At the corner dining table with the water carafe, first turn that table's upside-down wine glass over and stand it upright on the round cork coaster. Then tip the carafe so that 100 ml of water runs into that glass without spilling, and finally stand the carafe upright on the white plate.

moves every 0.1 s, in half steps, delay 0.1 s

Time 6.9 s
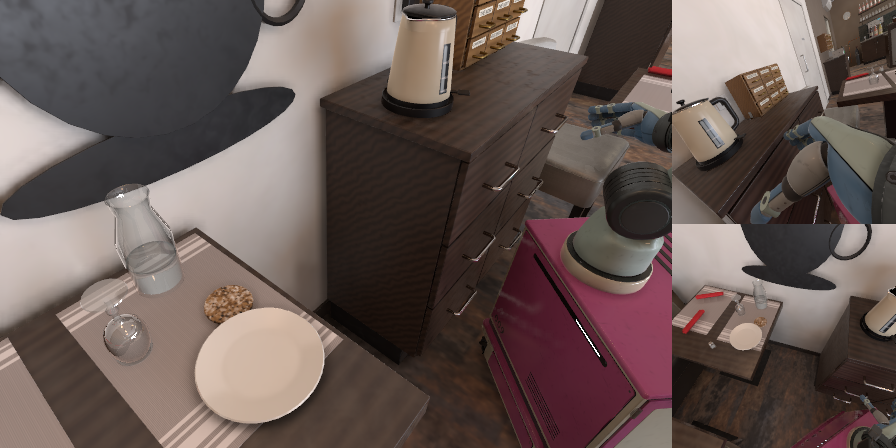C540 R616583419426544550553495584081t513490603i518589604m503590605r489590602l476588586e740550385

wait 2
R496500500498498500500
R490500495496496498500
R484500493492492496500
R478500491490490493500
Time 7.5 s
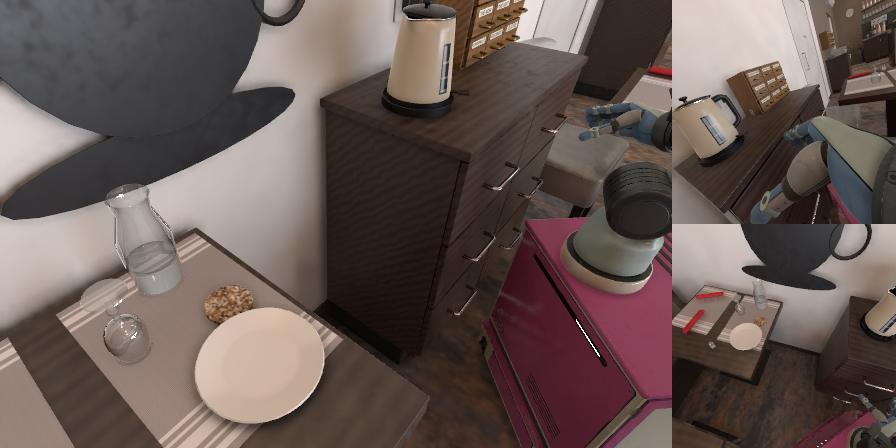C540 R614583418425546547552496586081t513490603i518589604m503590605r489590602l476588586e739549386

R473500489488486491500e485478519
R465502484484482491500e481474523
R461502482483480489500e474466531
R455500478481478487500e468462536
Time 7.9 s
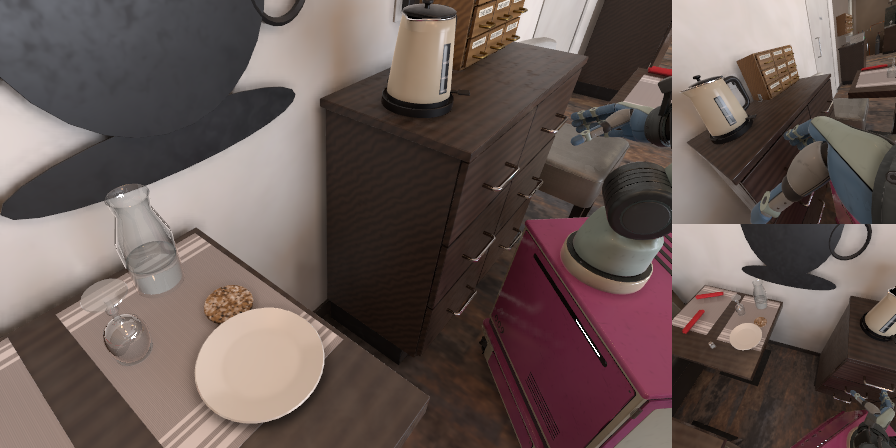C540 R606584414424557531540503592081t513490603i518589604m503590605r489590602l476588586e734542392

R447498471479476489500e462460538
R442498469479472489500e456456542
R438496467477470489500e452456546
R432494462474468491500e444456545
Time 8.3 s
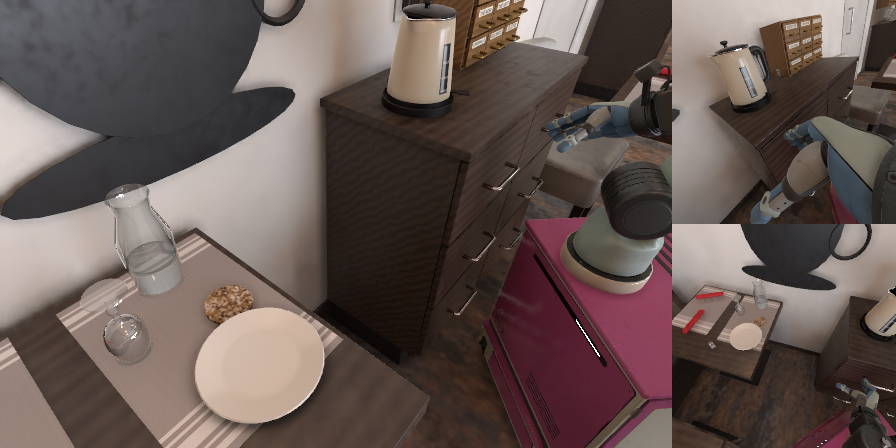C540 R593584406426567505521516596081t513490603i518589604m503590605r489590602l476588586e724532401

R428492460474468491500e437456547
R422490458474466493500e429456548
R418488456474466495500e423458546
R412486455474466497500e416460544
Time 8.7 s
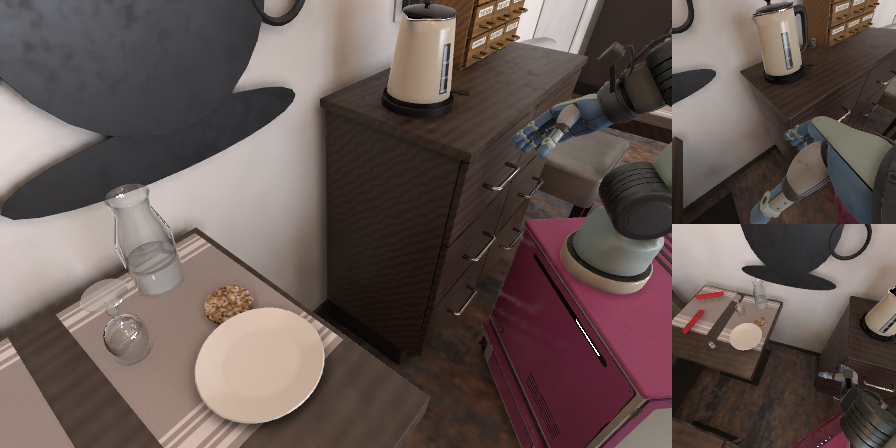C540 R578582397432569477501532595081t513490603i518589604m503590605r489590602l476588586e713525409

R406486457474466499500
R400486459474468503500
R396488460476470505500
R392490462480472507500
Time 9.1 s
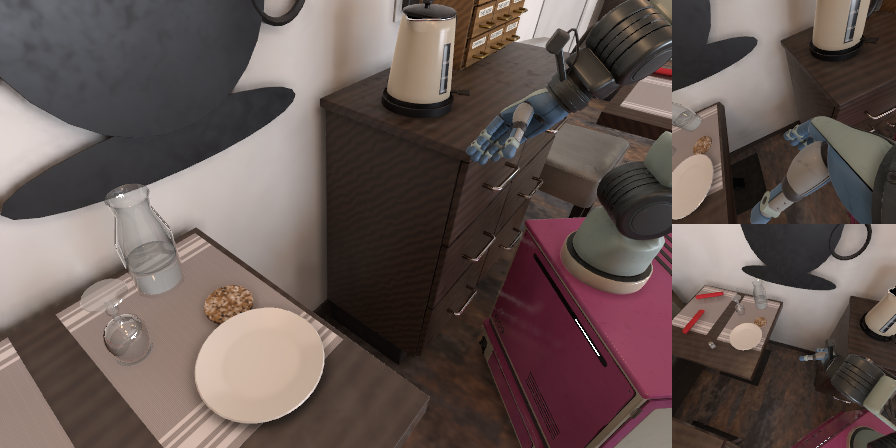C540 R555579385442561446477551582081t513490603i518589604m503590605r489590602l476588586e687515420

R386494466481474511500
R381500472483476513500
R381506476485480515500
R381512480489484517500
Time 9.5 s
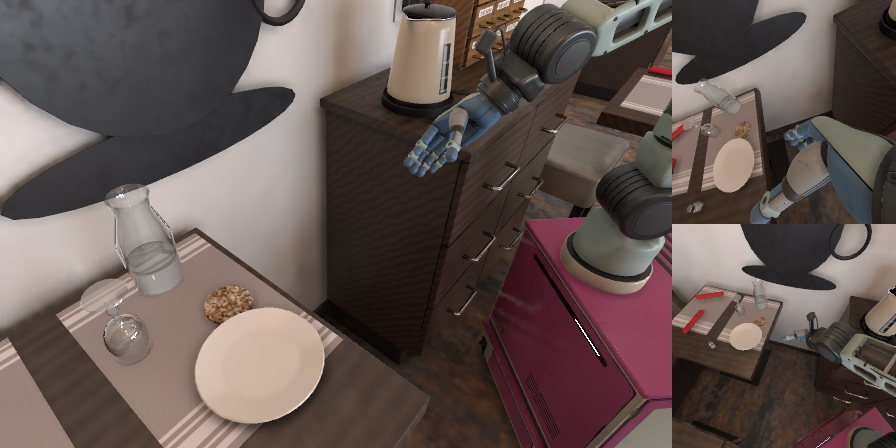C540 R532578379449550430460558571081t513490603i518589604m503590605r489590602l476588586e667513423

R379520484493486518500e382512498
R379528486495488520500e384518488
R383534486499492522500e389524480
R386538494503496522500e393530478
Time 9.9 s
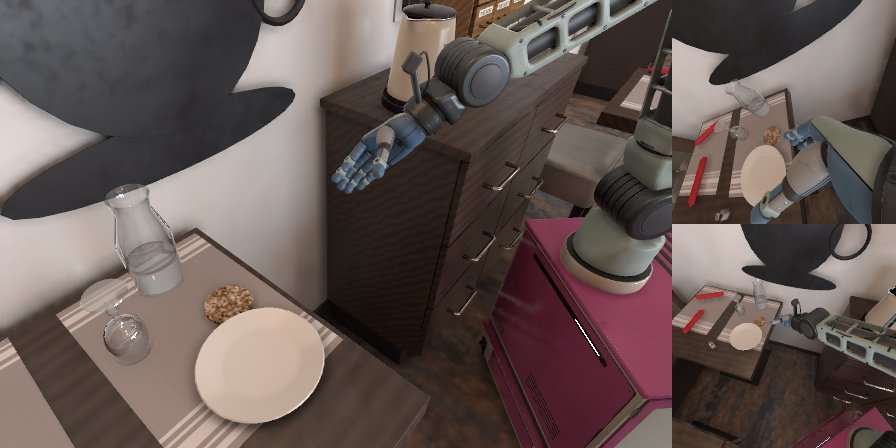C540 R501584375449539423444554563081t513490603i518589604m503590605r489590602l476588586e635517421

R392544494507496522500e397536473
R396550495511498523500
R402554495513500521500
R412554495515500521500
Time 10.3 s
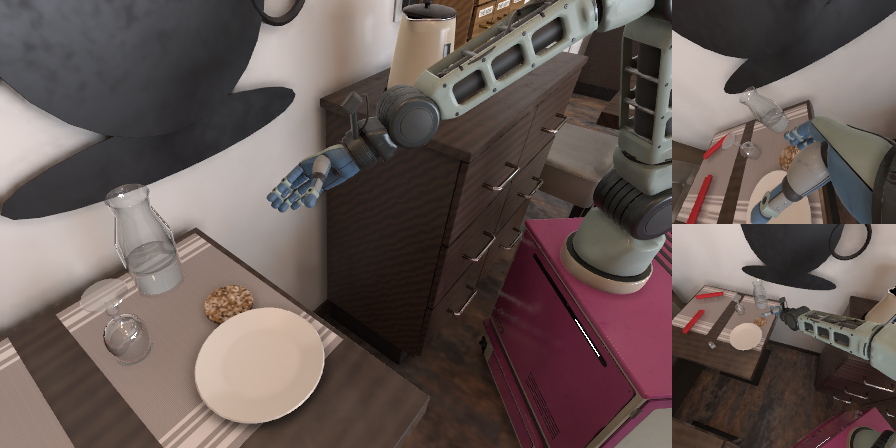C540 R480593374446536424436541565081t513490603i518589604m503590605r489590602l476588586e618523416

R418554496517500521500e422550458
R426554494519502521500e428552456
R434552495519502519500e436552457
R442550493521502519500e444552455
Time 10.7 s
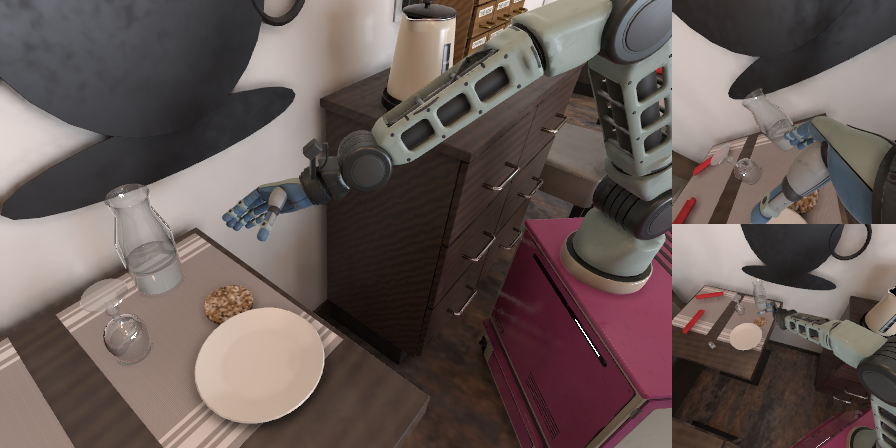C540 R460607373439538430432520570081t513490603i518589604m503590605r489590602l476588586e597537405

R448548493521502517500e448552455
R454546494521502515500e456550458
R462540492519502515500e462548460
R468536490517502515500e468544464
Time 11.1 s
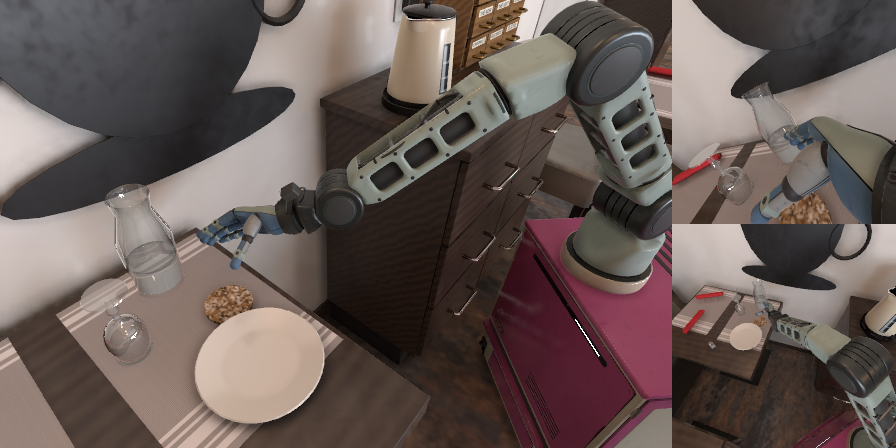C540 R449618372434541437431500573081t513490603i518589604m503590605r489590602l476588586e587548396

R472530493515502513500e472540468
R478526493515502511500e478536471
R482522493514502509500
R486516495510502509500
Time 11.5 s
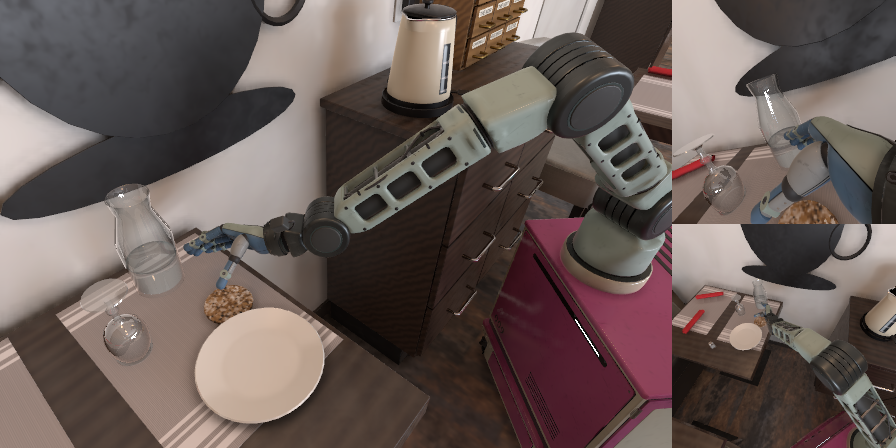C540 R444625371430542443433488573081t513490603i518589604m503590605r489590602l476588586e583554391

R492512494508500506500
R494508498506500504500
R496504498504500502500
hold
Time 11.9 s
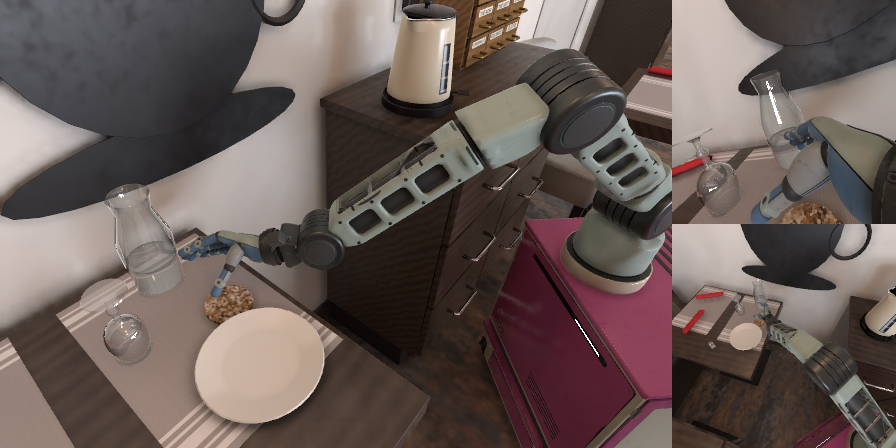C540 R442628370428542445434481572081t513490603i518589604m503590605r489590602l476588586e581559387

R502498500
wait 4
R502496500
R504494500
hold
hold
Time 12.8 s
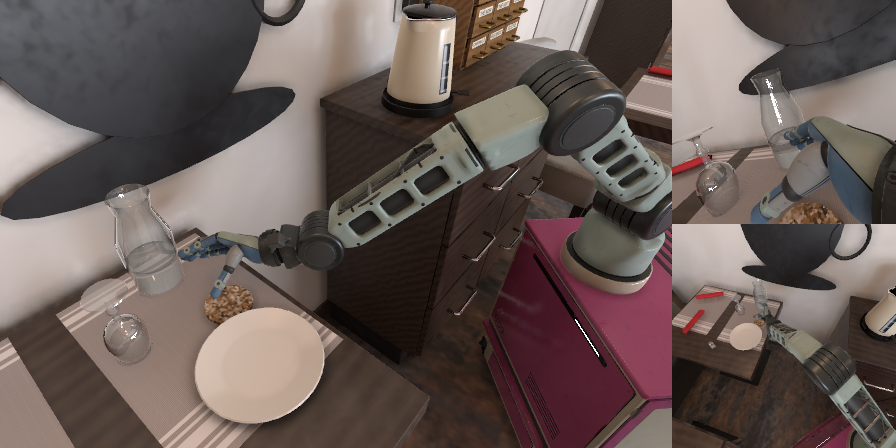C540 R442628370428542445434481572081t513490603i518589604m503590605r489590602l476588586e581559387

hold
R494500492500502500500
R487502481500504502500
R478508463500506502500
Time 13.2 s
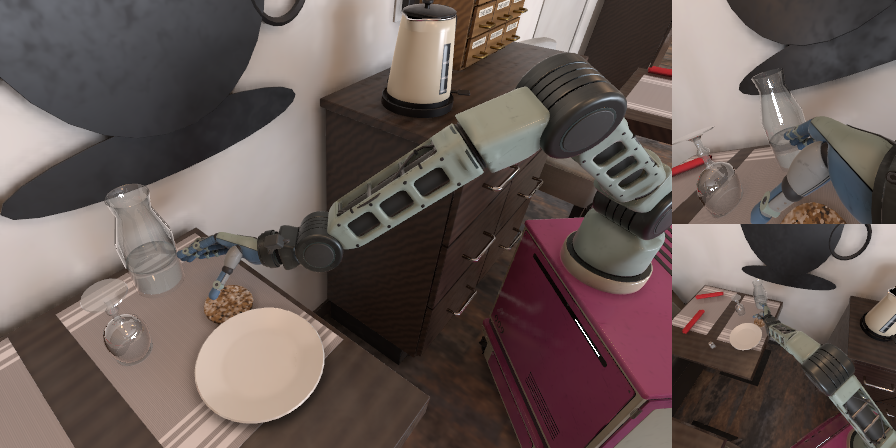C540 R441628369427542446434481573081t513490603i518589604m503590605r489590602l476588586e581560386

R467512450500510500500
R459518438500510500500
R457516438500510502500
R455514444500510502500
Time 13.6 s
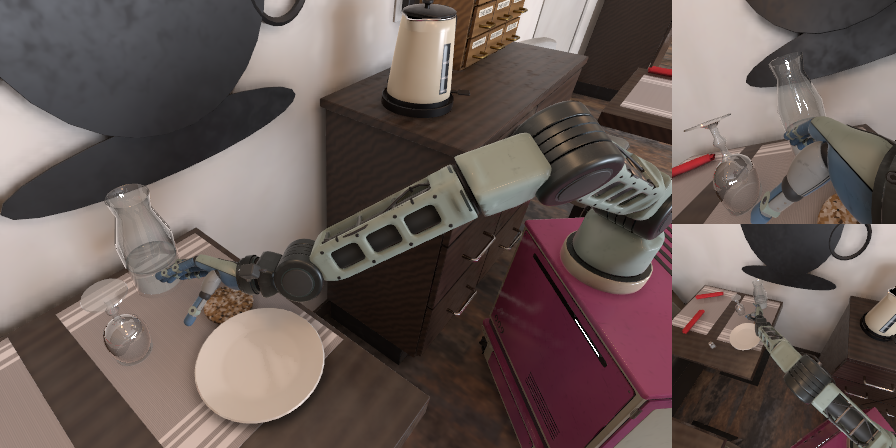C540 R431632357423542451440481578081t513490603i518589604m503590605r489590602l476588586e578577369

R455510448e482594453
R458508460e473574489
R461508472500502502500e465556514
R471506482e469538522
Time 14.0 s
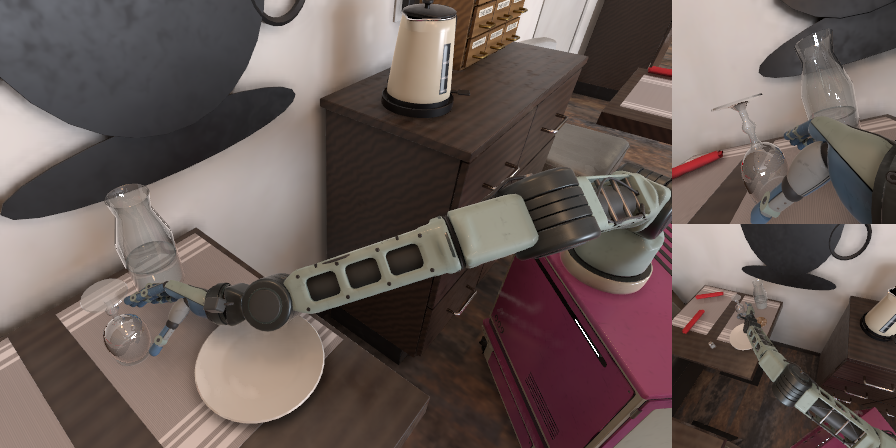C540 R423635348422542453442480579081t513490603i518589604m503590605r489590602l476588586e575591364

R480502491e479524521
R492498496500500500500e489510511
hold
hold
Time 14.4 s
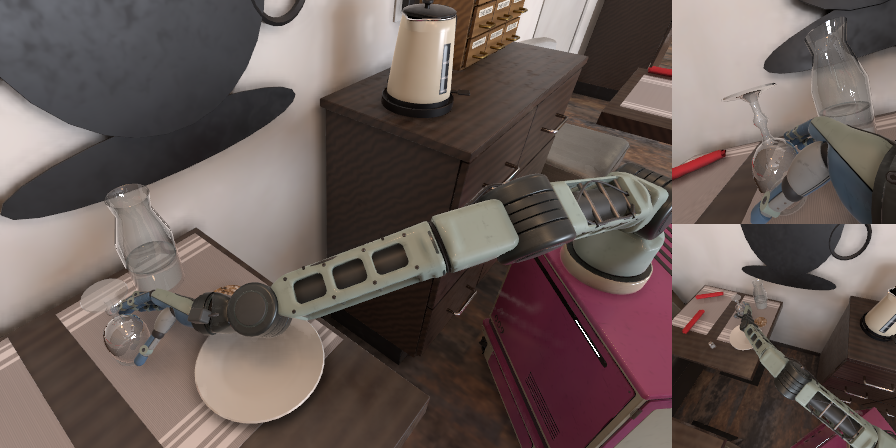C540 R419636345422542454442480579081t513490603i518589604m503590605r489590602l476588586e570596368

hold
hold
R494504498t500504501i500496501m500496500r500496500l500497502
R486508497i500495501m500495500r500495500
R488506499i500494501m500495500r500495500l500497502
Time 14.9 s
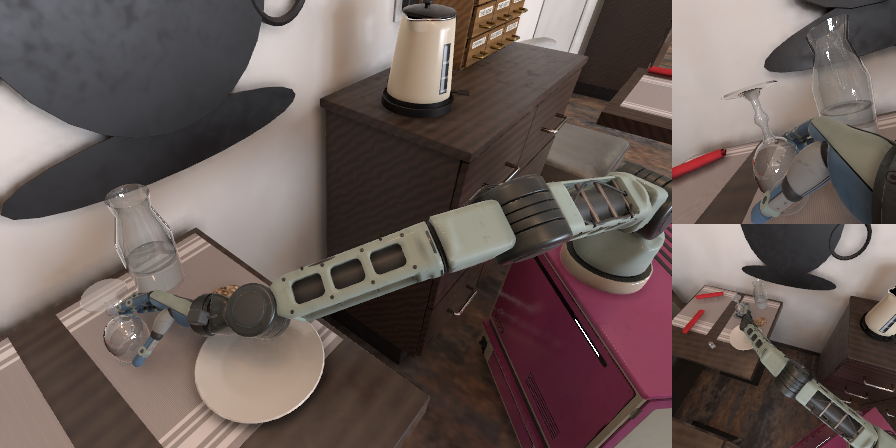C540 R418637345422542454442480579081t513492604i518586605m503587605r490587602l476586587e569597368

Rt500506500i500495500m500495500r500495500l500496502
Rt500506500i500495500m500495500r500495500
Rt500505500i500496500m500495500r500495500l500497502
Rt500505500i500496500m500495500r500495500
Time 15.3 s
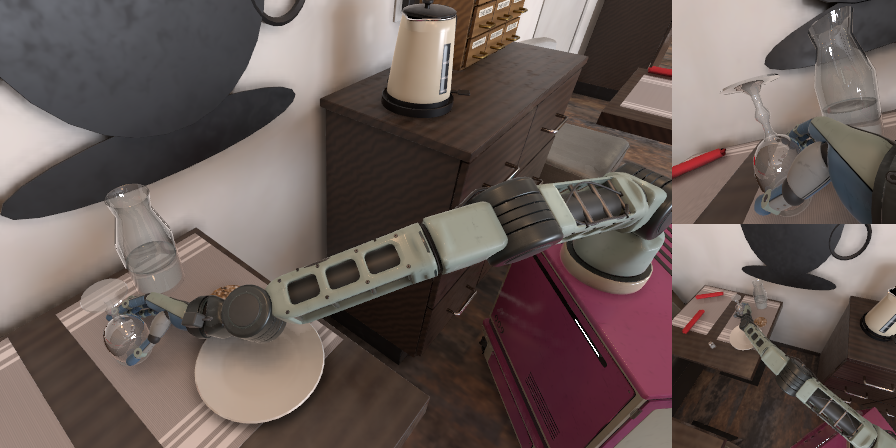C540 R417637345422542454442480579069t513499604i518579605m503581605r490581602l476582589e568599370

Rt500506500i500496500m500495500r500495500l501497501
Rt500506500i500496500m500495500r500495500l500495502
Rt500506500i500496500m500495500r500495500l500494501
Rt500501500i500496500m500495500r500495500l500495501
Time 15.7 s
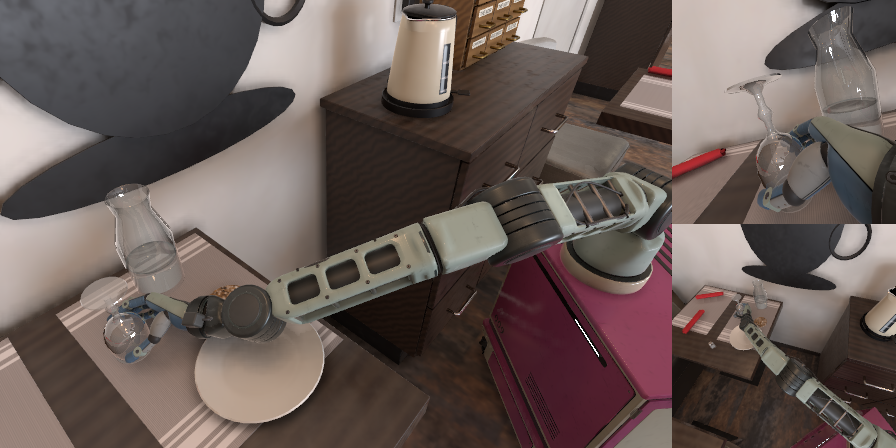C540 R417637345422542454442480579058t513504604i518575605m503575605r490575602l477576591e568599370

Ri500501500m500495500r500495500l500496500
Ri500501500m500495500r500495500l500499499
Rt500503500i500499500m499500500l499500499
Rt500516500i500492500m500498500l499501498
Rt501529496i500486499m500495499r500497500
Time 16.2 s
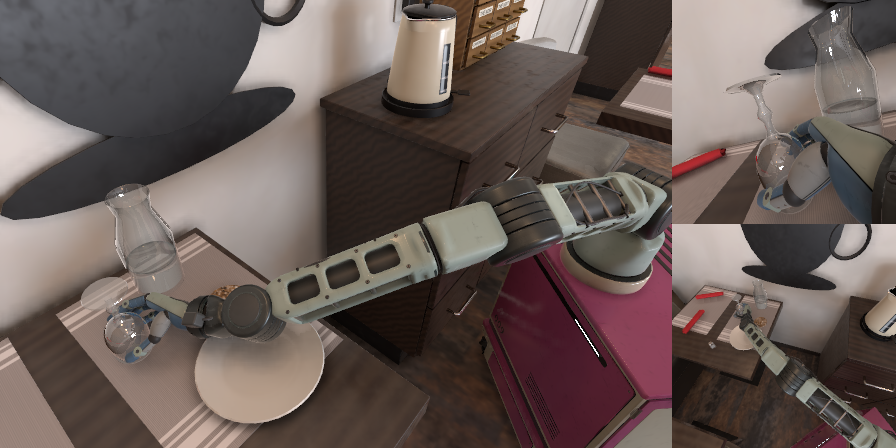C540 R417637345422542454442480579057t513503604i518575605m503571605r490569602l478567594e568599370

Rt502536493i500482498m501491498r500496500
Rt502534493r500495499
Rt502534492i500480498m500488498l500498500
Rl500498500
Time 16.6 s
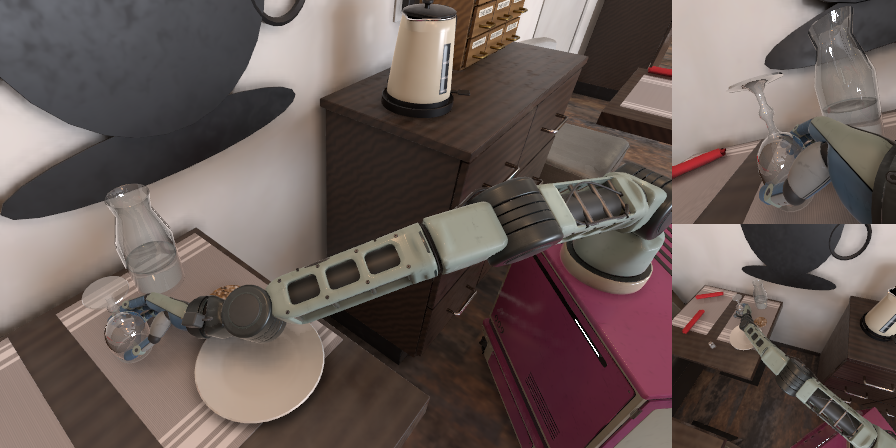C540 R417637345422542454442480579051t513508604i518572605m503571605r489570602l477568592e568599370

R502494502t501534492
R504488502
R504482502
R506472502502498500500
R508462504506498500500
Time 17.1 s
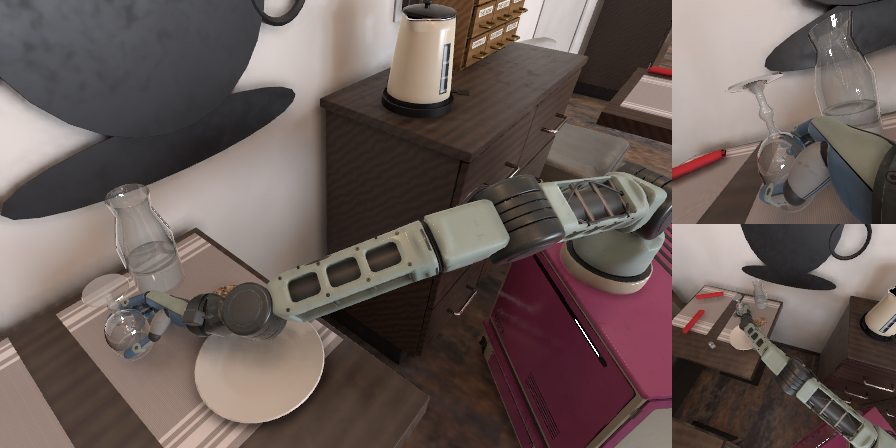C540 R417636345422542454442480579051t513508604i518572605m503571605r489570602l477567592e568598370

R510454505512498503500
R510452507520496505500
R510456505532492508500
R512460505542490508500e522494471
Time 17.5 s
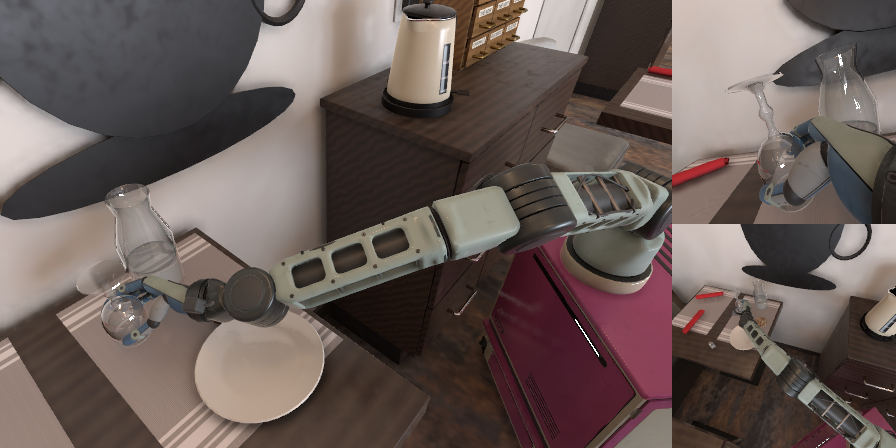C540 R418627346422545456441472576051t513508604i518572605m503571605r489570602l477567592e570592369

R512466503550490511500e522502465
R510470503553488513500e517502473
R510474503555488513500
R514474503557488513500
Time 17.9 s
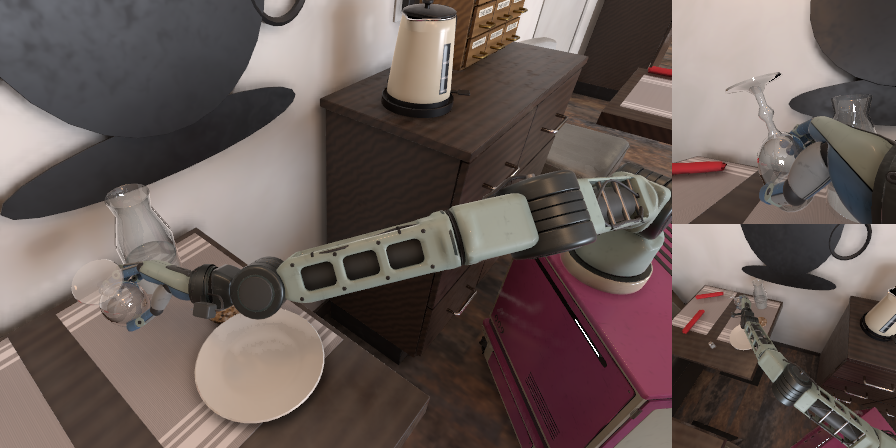C540 R420621347422553467439443555051t513508604i518572605m503570605r489570602l477567592e575591363

R518474507557488513500
R524474509557490513500
R531474514555492515500
R537470518555492515500
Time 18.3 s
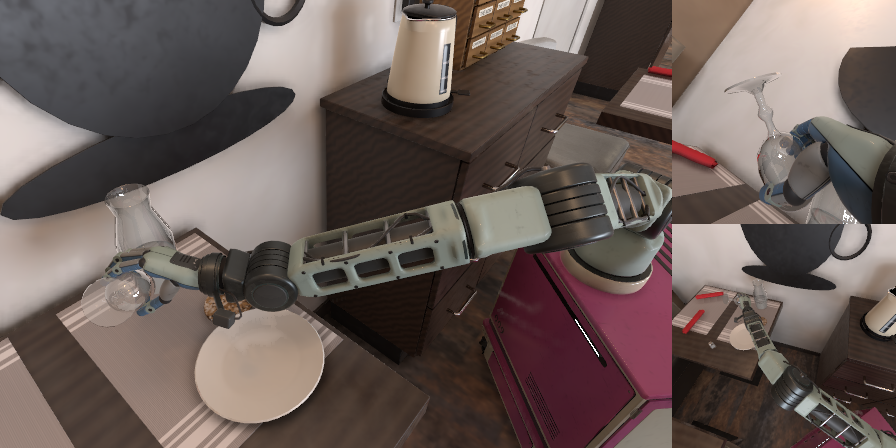C540 R424616349418556485442421519051t513507604i518572605m503570605r489570602l477567592e578586362

R545472522555494515500
R549470525557496517500
R551470525557496517500
R551470527557498517500e540484468
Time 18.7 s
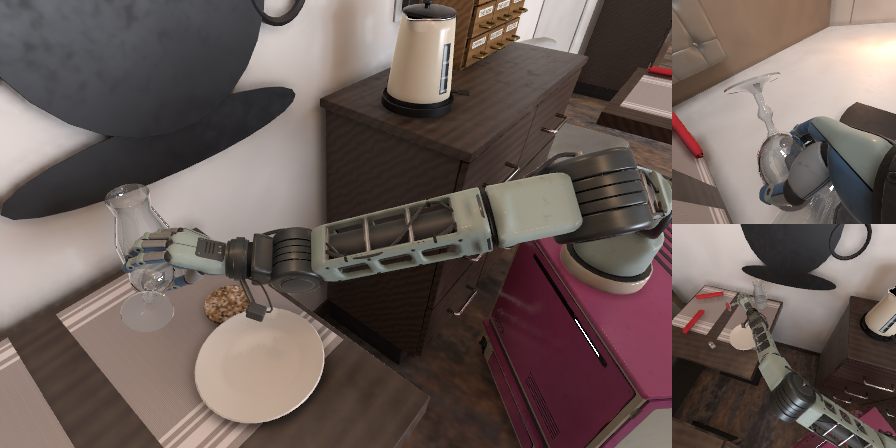C540 R434610355411546506454415475051t513507604i518572605m503570605r489570602l477567592e588577357

R551472527555498517500e538490468
R551474527555496517500e536492472
R549474529555498517500e531496474
R545478524555498517500e528506471
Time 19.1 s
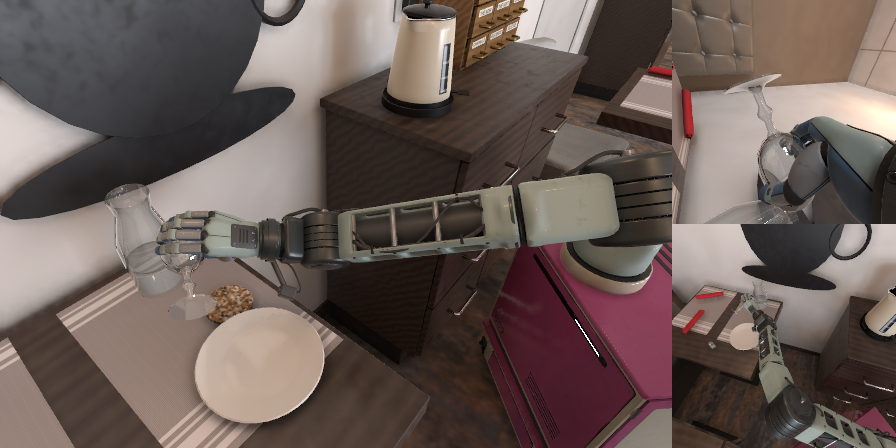C540 R445604361406528520465429439051t513507604i518572605m503570605r489570602l477567592e596575350

R537484520555500517500
R529492518555502519500
R523500513555504521500
R518506509555504521500
